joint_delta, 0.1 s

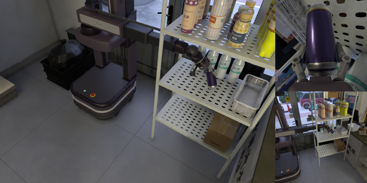R joints -90 153 158 11 -43 -77, 19 934 103, -13 73 -67, -35 -66 -66, 52. Torso joints 426. Camera 1052 1093 912, -59 -39 -71, -56 83 0

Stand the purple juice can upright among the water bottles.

R500501501522499575489 T501
